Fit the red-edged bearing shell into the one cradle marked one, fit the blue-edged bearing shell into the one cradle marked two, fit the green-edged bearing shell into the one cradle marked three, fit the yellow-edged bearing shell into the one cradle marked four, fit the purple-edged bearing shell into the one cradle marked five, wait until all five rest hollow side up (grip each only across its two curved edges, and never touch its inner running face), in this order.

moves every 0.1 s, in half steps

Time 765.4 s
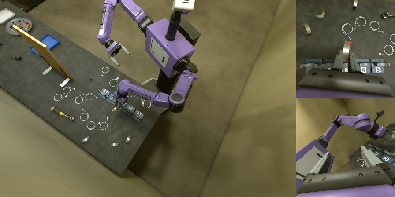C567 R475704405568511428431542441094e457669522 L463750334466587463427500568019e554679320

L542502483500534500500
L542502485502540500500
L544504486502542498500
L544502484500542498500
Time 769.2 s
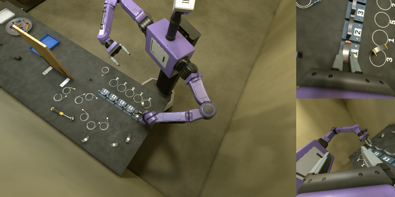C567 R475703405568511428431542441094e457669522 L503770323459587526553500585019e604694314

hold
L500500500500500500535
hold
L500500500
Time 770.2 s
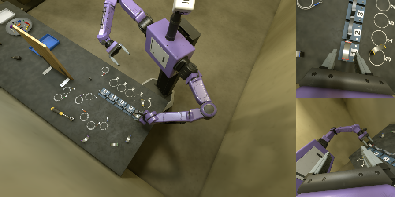C567 R475704405568511428431542441094e457669522 L503767322459587526553500585054e606694315

L496452474500478500500
L489466473500468500500
L487476474500462500500
L487486474500458500500
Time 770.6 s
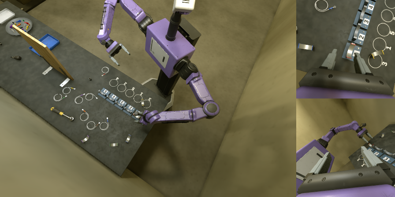C567 R475703405568511428431542441094e457669522 L502760317455587518536500593054e608693316

L487488474500458500500
L485492474500458500500
L483492474500458500500
L483494472500458500500
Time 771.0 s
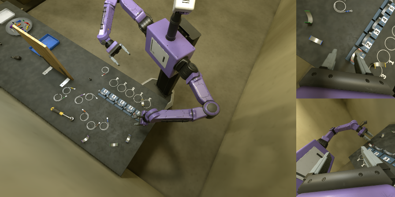C567 R475703405568511428431542441094e457669522 L499758312452587505510500600054e608693316

L483496472498458502500
L485498472498458502500
L485500474498458500500
L485500474500458500500
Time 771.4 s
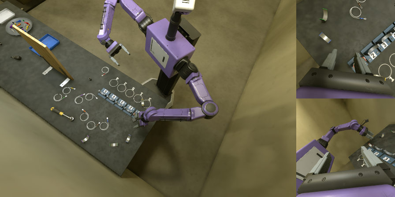C567 R475703405568511428431542441094e457669522 L496757307452587491482500598054e605691315

L483500474500458500500e472498493
L485502474500458500500
L487504474500458500500
L487504474498458500500
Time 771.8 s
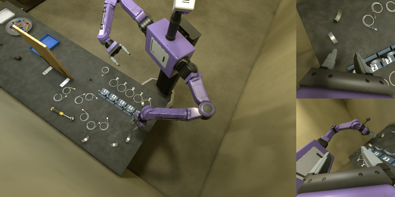C567 R475703405568511428431542441094e456669522 L493758302456587479456500590054e599690313

L487504474498458500500
L488506476498458500500
L488510476500458500500
L490512477500460500500
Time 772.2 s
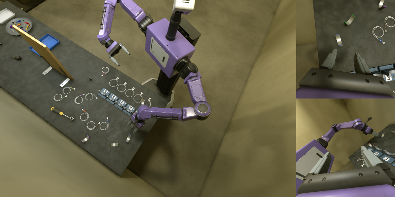C567 R475703405568511428431542441094e456669522 L491759298462587468436500577054e592689312

L492512477500458500500
L492514479498458500500
L493516481498458500500
L495518483498462500500
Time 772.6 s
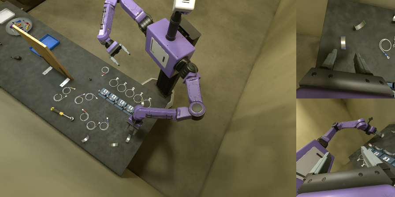C567 R475703405568511428431542441094e456669522 L490762293474587458416500554054e584688312

L495520483500466500500
L495526485500476500500
L496528487500486500500
L499520492
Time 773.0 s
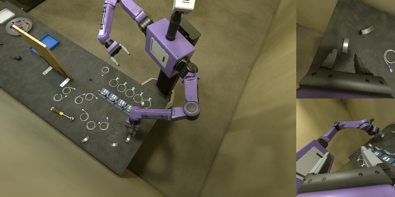C567 R475703405568511428431542441094e456669522 L489766290481587454408500539054e578689312

hold
L500500500
hold
hold
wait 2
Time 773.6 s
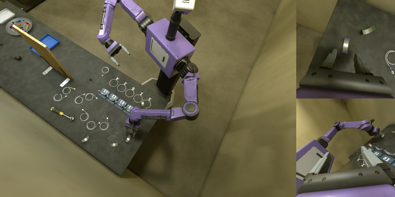C567 R475703405568511428431542441094e456669522 L488768290481587454408500538054e577690312

L499514492
L495528485500500500487
L492540479
L490540479500500500481
